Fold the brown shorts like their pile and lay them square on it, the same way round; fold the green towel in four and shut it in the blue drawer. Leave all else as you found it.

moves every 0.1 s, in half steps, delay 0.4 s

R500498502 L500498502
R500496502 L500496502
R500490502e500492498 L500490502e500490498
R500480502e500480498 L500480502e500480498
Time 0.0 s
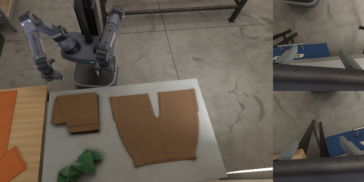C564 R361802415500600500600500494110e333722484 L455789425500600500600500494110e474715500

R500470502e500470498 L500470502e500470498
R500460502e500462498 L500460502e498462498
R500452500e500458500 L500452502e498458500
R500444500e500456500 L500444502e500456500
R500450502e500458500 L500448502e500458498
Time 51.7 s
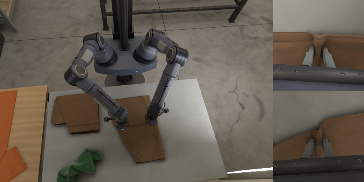C564 R486799333501600500484501599023e430702372 L534799341500600500516500401024e557686393

hold
R497506503501500502494 L502508507502500499492
hold
hold
R499506504500500500500 L502508507502500501500
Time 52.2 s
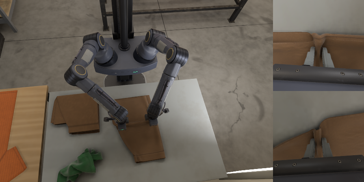C564 R486799333501600499484501599017e429702372 L534799341500600499516499401019e558686393

R499506504500500500493 L502508507502500501493
L502508507502500501493
hold
hold
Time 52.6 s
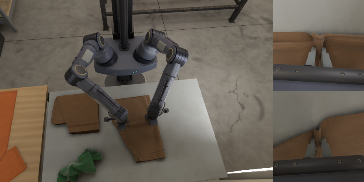C564 R486799333500600500484500599014e430702372 L534799341500600499516499401013e557686393

R497506503502500501494
hold
hold
hold
hold
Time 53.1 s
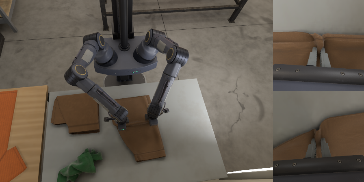C564 R486799333500600499484501599011e430702372 L534799341499600499516499401008e558686393

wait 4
R498498506 L503502505
R496490505 L503492505
R497476503 L501480504
R499466504 L501466504
R499460502 L501460504
R499460502 L501460502
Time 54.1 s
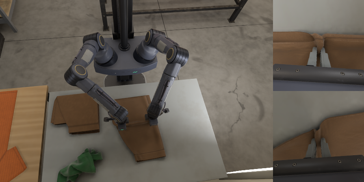C564 R486799333500600500484500599011e430702372 L534799341499600500517500401008e558686393

R499462502e494488507 L499462502
R499460502e494488507 L499460502
R498462501e496488507 L499462502
R499462502e498486508 L501462502
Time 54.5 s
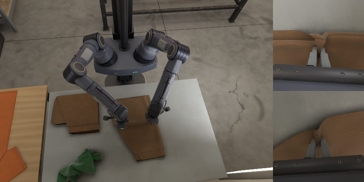C564 R486792333500600500484500599011e429698374 L534792341500600500517500401008e558683396

R499462502 L501462502
R499462502 L499462502
R499470502 L499468502
R499478502 L499476502
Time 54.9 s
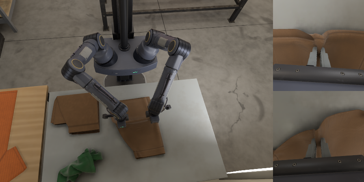C564 R486784333500600500484500599011e427695375 L534784341500600500516500401008e559679399

R499488502 L499488502
hold
hold
hold
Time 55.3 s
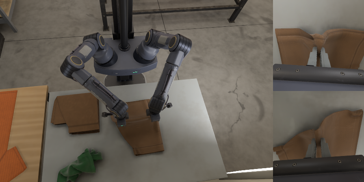C564 R486777333500600500484500599011e427691377 L534777341500600500517500401008e559676402

hold
L501500502
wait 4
R499486502498500499500 L501486502
R499472502 L501470502499500498500
R501454502498500501500 L500452500496500499500
R500444500496500501500 L500444500496500499500
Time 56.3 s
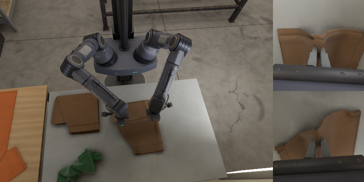C564 R486776333500600500484500599011e427691378 L534777341500600500516500401008e559675403

R500438500 L502438501
R500436500496500499500 L500436500496502499500
R500438500 L501438498
R500438500496500499500 L498438499496500499500
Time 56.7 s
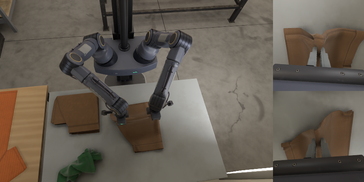C564 R486770333500600499484501599011e427688379 L534770341500600498517498401008e559673405

R499438498494500500500e496484513 L499436498494500498500
R499438496492500500500 L499438496490500497500
R498436491488500499500 L501436490488500499500
R499434487484500497500 L500434485484500497500
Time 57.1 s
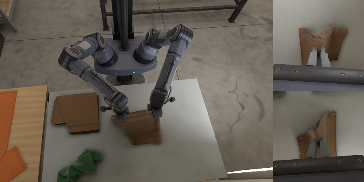C564 R486757333501600496484504599008e426682383 L534757341501600496516496401008e560668410

R499436483482502497500 L499436481482502497500
R498436477482502497500 L499436475482502497500
R497444474482502497500 L500444473482500497500
R498450470480500498500 L499450468480500496500
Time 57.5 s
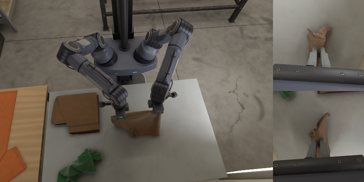C564 R486744331502599489484511598008e425678387 L534744339502599489516489402008e560664416

R496456463478500498500 L498456462478502496500
R496460455478502498500 L497460453478502496500
R495466446478502498500 L495466444478500498500
R496468443476500495500 L496470441478500498500
